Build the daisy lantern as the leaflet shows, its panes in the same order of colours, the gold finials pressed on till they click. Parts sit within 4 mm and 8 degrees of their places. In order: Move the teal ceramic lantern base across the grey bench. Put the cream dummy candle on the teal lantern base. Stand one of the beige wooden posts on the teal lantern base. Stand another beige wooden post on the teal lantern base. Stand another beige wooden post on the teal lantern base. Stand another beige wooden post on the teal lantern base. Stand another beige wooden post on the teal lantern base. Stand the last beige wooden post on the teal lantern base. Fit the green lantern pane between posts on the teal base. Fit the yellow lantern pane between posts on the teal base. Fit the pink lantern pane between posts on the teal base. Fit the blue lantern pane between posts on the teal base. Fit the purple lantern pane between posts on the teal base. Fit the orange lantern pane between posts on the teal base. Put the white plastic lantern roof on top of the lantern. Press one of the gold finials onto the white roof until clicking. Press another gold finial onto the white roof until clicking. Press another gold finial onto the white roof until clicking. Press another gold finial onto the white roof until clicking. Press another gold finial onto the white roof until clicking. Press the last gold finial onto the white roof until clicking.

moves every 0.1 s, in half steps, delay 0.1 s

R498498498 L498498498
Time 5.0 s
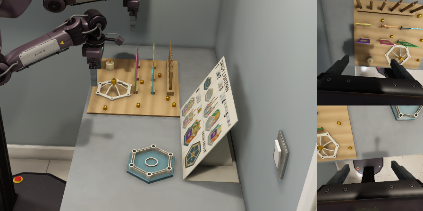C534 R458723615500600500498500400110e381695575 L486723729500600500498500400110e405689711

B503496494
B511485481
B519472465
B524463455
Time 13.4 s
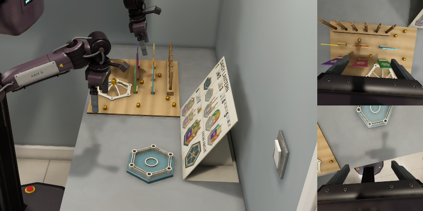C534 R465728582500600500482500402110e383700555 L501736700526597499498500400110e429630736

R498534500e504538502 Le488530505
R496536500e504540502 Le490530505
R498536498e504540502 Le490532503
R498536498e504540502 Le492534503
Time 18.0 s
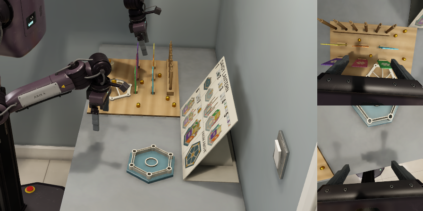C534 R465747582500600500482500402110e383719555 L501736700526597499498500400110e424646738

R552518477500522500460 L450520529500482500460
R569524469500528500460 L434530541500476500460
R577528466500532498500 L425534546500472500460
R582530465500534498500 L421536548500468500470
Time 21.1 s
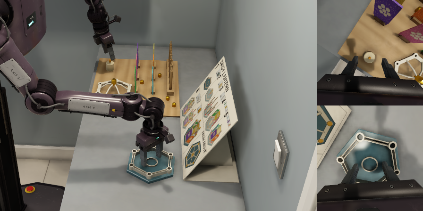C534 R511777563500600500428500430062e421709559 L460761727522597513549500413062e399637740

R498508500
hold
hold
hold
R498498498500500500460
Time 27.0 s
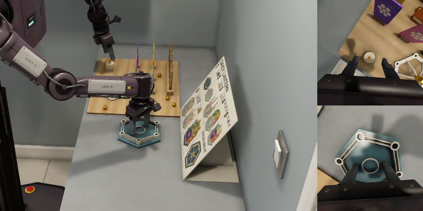C534 R499778610500600501434500425064e436698562 L460761726522597513549500413062e399637740

Re529468498
Re526468500
Re526468504
R498490498e522470501
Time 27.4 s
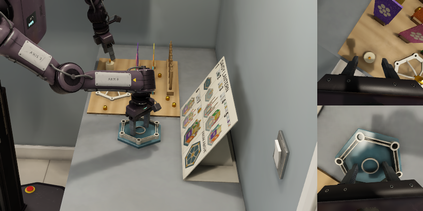C534 R499778610500600501434500425064e443690561 L460761727522597513549500413062e399637740

R498462498e517478492
R497436494e512484484
R493430475500498500500e510486469
R490442454500496500500e518472446
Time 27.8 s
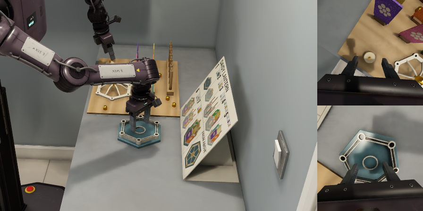C534 R499771609500600501434500425064e445688558 L460761727522597513549500413062e399637740

R485466429500492500500e517468424
R480484410500488500500e504474412
R478494398500486502500e488482408
R478494394500484502500e483478407
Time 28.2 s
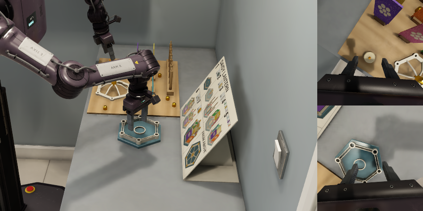C534 R496762595500600500438500421064e447683541 L460761727522597513549500413062e399637740

R478494392500484500500e482464407
R478494392500486500500e482452411
R476496392500486500500e475456418
R478496394500486500500e464470426 L498504500
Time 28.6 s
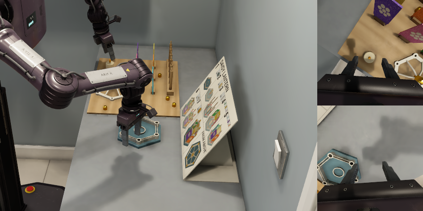C534 R491761569500600500449500414064e441673515 L460761726522597513549500413062e399637740

R480496396500486500500e460480438 L500528500
R481496403500486500500 L500552500
R483496417500488500500 L500554502
R485498431500490502500 L500544502
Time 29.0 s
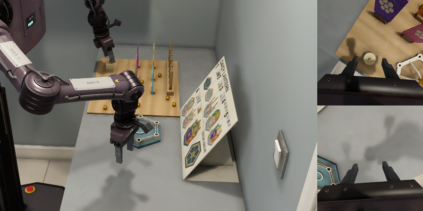C534 R488761549500600500457500409064e433670505 L460767727522597513549500413062e404639741

R488498444500492500500 L498532500
R490498454500494500500 L498522500
R491498475 L496510499
R495498491 L498502500
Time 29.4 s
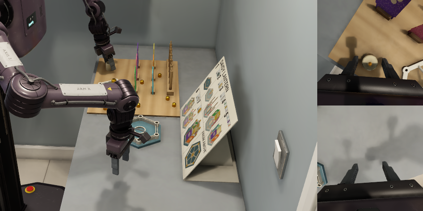C534 R485760536499600500464500407064e427668498 L460776727522597513549500413062e411643741

hold
hold
L498498498
L498498498500498498460
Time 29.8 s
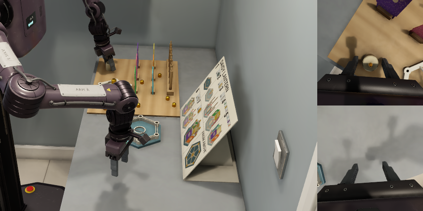C534 R485760536499600500464500407064e427668498 L460776727522597513549500413062e411643741

L496498497500498498460
L496498499500500500460
L498498500500500500460
L500498500500500500460
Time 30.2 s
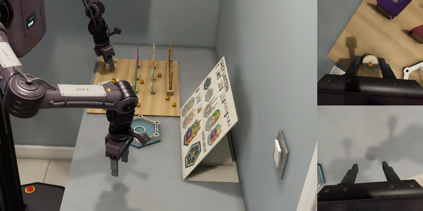C534 R485760536499600500464500407064e427668498 L460776727523597513550500413043e411643741

L498498498500500500490
L498498498500500500490
L502482488500502500490
L506460475500504500500
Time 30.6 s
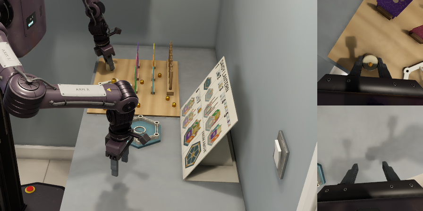C534 R485760536499600500464500407064e427668498 L460776727522597513550500413036e411643741

L513450451502508500500
L522454424500516500500
L531460409500522500500
L531464403500526500500
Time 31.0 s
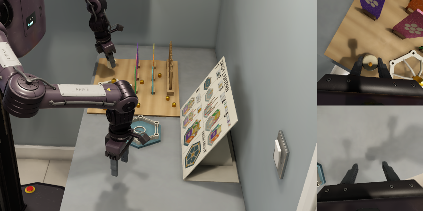C534 R485760536499600500464500407064e427668498 L464767717523597511544500410036e409641741

L532464399500526500500
L532466397500526500500
L532474397500526500500
L532484397500524500500
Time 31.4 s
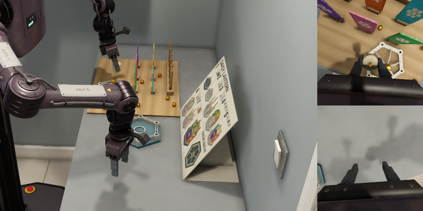C534 R485760536499600500464500407064e427668498 L471759695525597506525500403036e417646740

L533494395500524500500e600530465
L533502393500526500500e606530452
L537504394500526498500
L531510393500526500500
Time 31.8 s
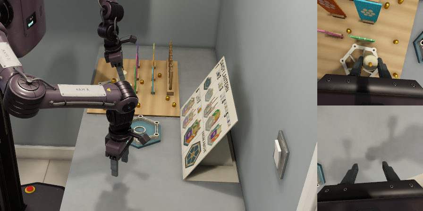C534 R485760536499600500464500407064e427668498 L480758669526597501503500400036e442654730

L533510393500526500500
L533510393500524500500
L533508393500524500500e574524417
L533508395500526500500e566516414
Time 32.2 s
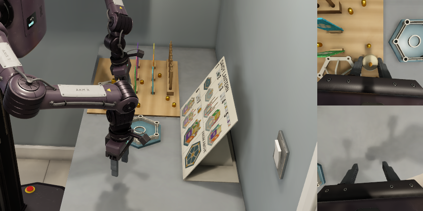C534 R485760536499600500464500407064e427668498 L487760649526597497487500401036e456660718

L533508395500526500500e556518413
L530510397500524500500e548516414
L527508409498522500500e535514420
L525506421498520498500e526510431
